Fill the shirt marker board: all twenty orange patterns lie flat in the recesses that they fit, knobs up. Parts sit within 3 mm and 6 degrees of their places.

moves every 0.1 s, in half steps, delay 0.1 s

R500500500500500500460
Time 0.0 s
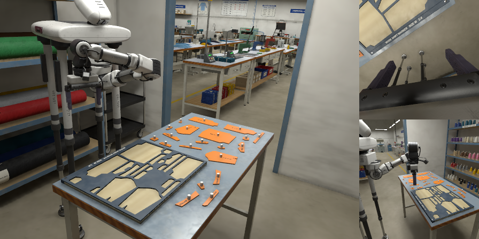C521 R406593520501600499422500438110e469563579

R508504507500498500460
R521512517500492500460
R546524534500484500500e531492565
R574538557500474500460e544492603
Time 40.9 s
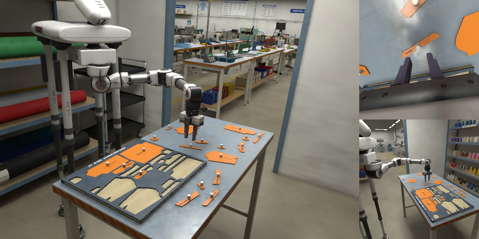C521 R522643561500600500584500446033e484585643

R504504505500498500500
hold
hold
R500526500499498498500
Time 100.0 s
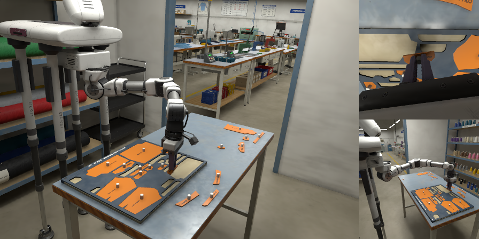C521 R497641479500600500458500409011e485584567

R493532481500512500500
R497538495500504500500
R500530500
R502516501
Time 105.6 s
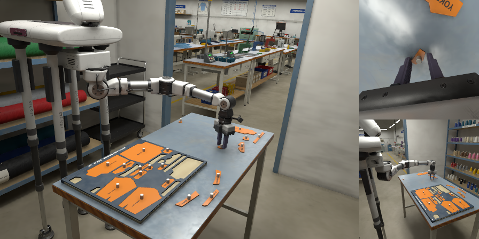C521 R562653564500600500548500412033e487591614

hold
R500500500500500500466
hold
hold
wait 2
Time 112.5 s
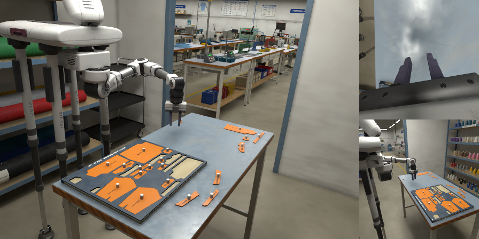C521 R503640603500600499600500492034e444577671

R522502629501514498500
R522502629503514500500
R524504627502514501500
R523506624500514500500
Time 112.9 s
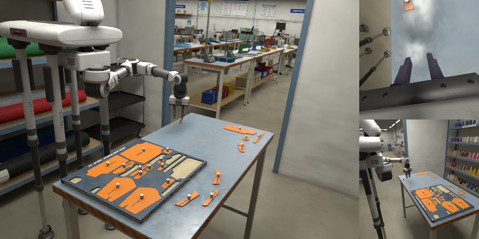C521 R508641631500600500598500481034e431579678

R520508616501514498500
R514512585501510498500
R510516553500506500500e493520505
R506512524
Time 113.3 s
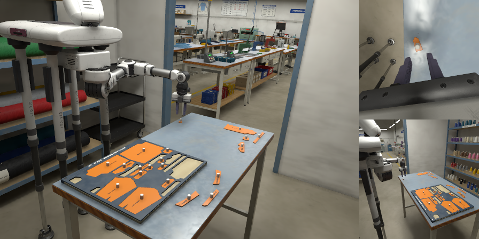C521 R511643650500600499596500474034e426583680

hold
R498500499503500500500
hold
R500504500500496500500
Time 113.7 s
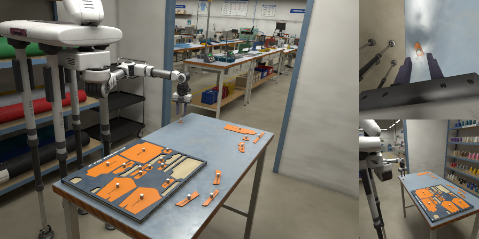C521 R511644651500600500596500474034e426583680

R502528501500480500500
R500550503502468501500
R502548501500476500500
R500534500500490500466
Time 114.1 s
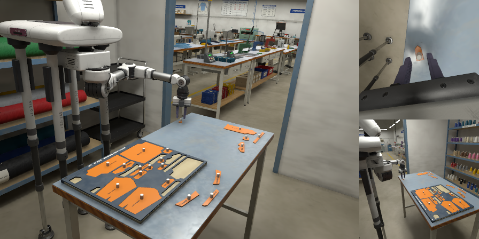C521 R511652651500600500599500490034e426587680

R500516500
hold
hold
hold
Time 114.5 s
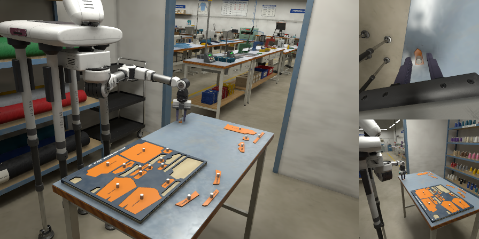C521 R511654651500600500600500491018e426588680

hold
hold
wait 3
R500472500
R498444499
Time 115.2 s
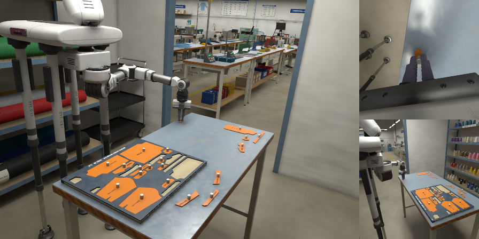C521 R511653651499600500600501490010e426587680

R493438486
R484448466500502500500
R471462431500504500500
R457476401500506500500
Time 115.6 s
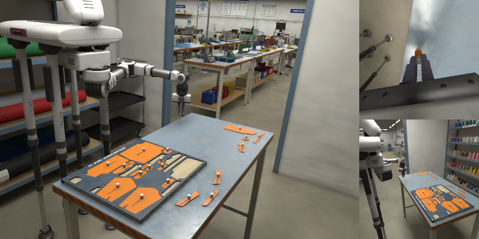C521 R509641646500600501599500489010e425580680

R450486385500508500500
R450492379499508502500
R448498378499506502500
R448500378499506502500
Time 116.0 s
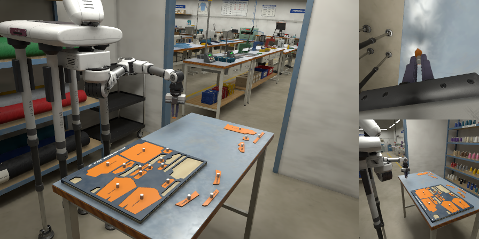C521 R497638617500600501599500484010e430577678

R448500378497508500500
R448500378497508500500
R448500378500508500500
R450498379500508500500
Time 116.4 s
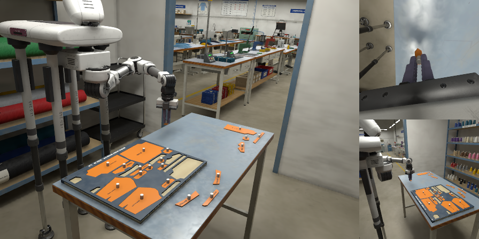C521 R487639594500600501598500479011e444574670

R450498379499506502500
R448500378499506502500
R448500378499508502500
R449500381497508500500
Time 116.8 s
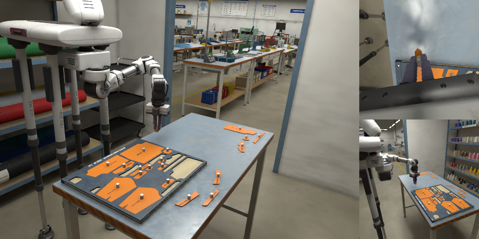C521 R476638568500600501596500474011e464570653

R449500381498508499500
R448500378500506500500
R448500378499506502500
R449502381499508502500
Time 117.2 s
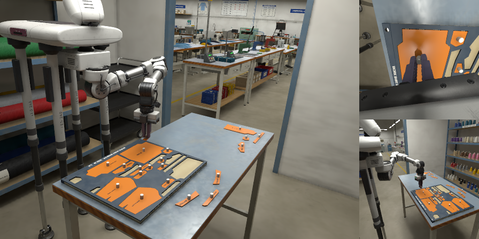C521 R463638538500600501595500468011e480567625

R450500382500508500500
R450500379500506500500
R450500379498506499500
R450500379498508499500
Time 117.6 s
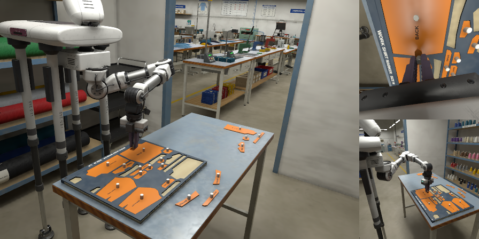C521 R453638515500600501593500464011e486566594

R451502381497508500500
R450502379497508500500
R451504381498508499500
R451506381500506500500
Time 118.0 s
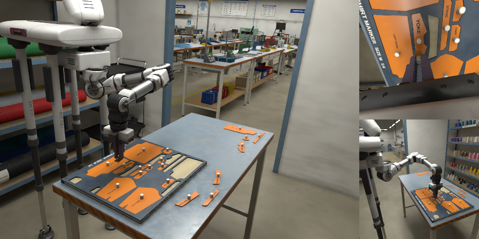C521 R442638489500600500591500458011e481568565

R452510383500506500500
R457512390498506499500
R469518419498506499500
R482526450
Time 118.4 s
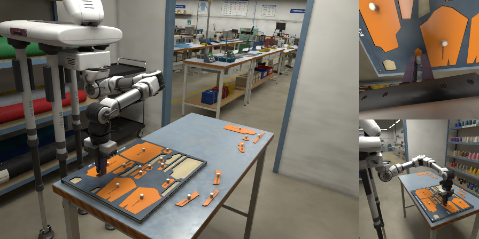C521 R431640464500600501589500454011e471573542

R495534478
R500540494
R500530500
R502516501
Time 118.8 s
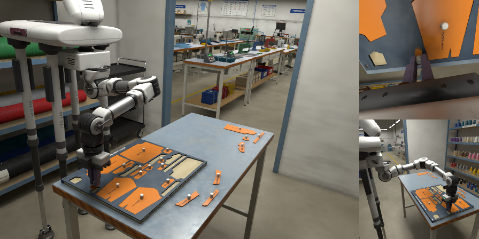C521 R430648460500600501589500453011e470577539

R502506501
hold
hold
R500502500500502500500
R498504499
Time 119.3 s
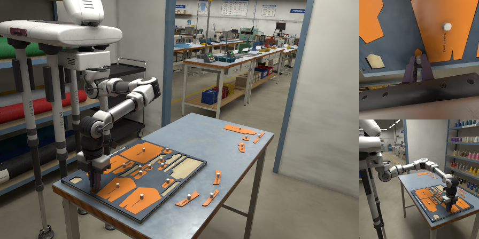C521 R430649460500600500588500453011e470577539

R498508499
R500512500
hold
R500504500
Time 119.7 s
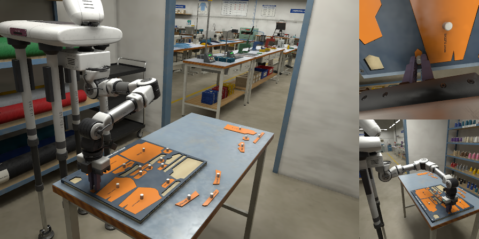C521 R430651460500600500588500453011e470578539

R500504500500500500500
hold
R500504500500500500523
hold
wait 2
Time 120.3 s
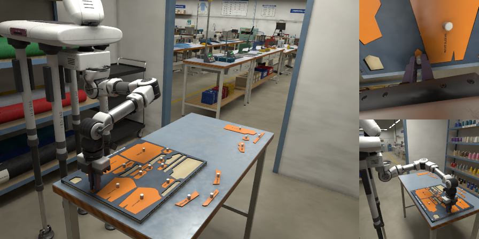C521 R430651460500600500588500453022e470578539

hold
hold
hold
hold
R501466498
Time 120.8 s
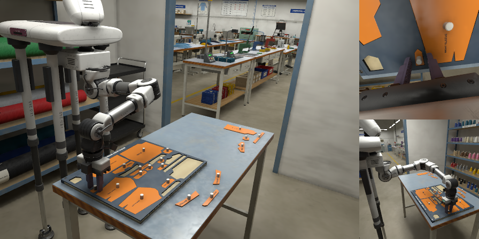C521 R430651460500600500588500453034e470578539

R501436498
R500442500
R500466500
R502484501
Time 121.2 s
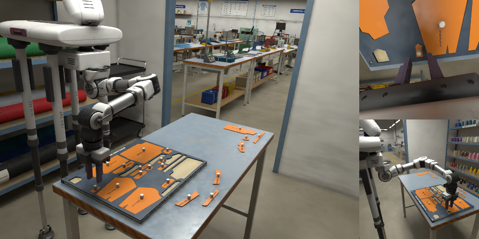C521 R430640460500600500588499453034e469573540

hold
R500500500
hold
hold
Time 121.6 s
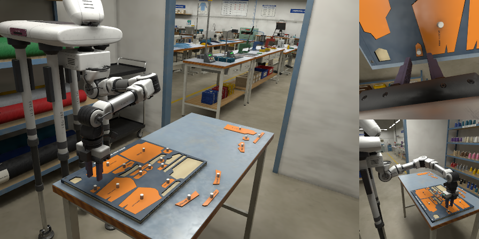C521 R430640460500600500588500453034e469573540

hold
B502502500
B508507500
B517514500
B525522500
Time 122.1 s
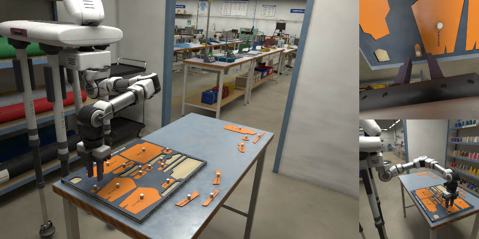C521 R432639460501600500588499453034e474573541

B533528500
B539533501
B543536501
B545539501
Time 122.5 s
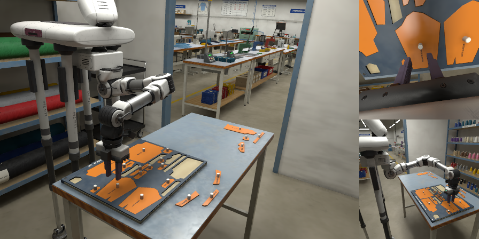C521 R452639463501600500588499453034e495573544

B546539500
B544538500
B541535500
B537531501
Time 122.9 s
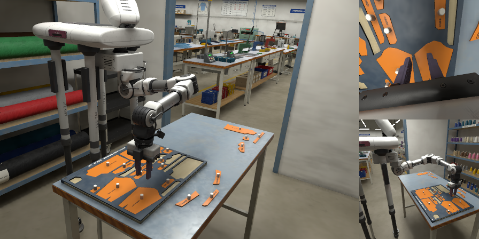C521 R479640466500600500588500453034e520573548

B531526501
B523520500
B515513500
hold
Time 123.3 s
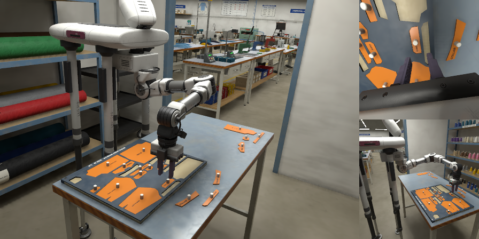C521 R495640469500600500588500453034e535573550

hold
hold
hold
hold
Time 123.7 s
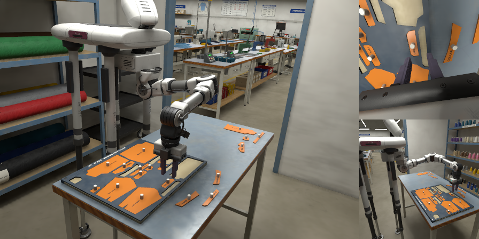C521 R495639469500600500588500453034e535573550

hold
hold
R538506474500518500500
R575512448500538500500
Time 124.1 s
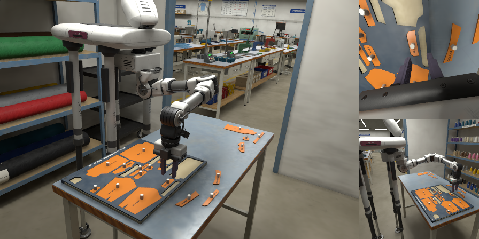C521 R499640467501600500586499448034e535574549

R589520439502544501500
R582524444500542500500
R553516466498526499500
hold
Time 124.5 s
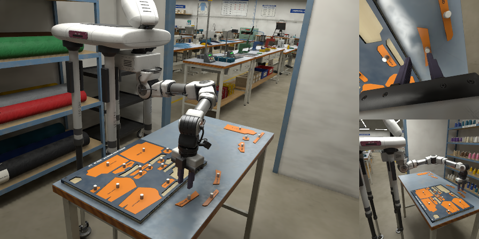C521 R514643456500600500569500428034e532580544

R501500498
R498500499500500500500
hold
hold
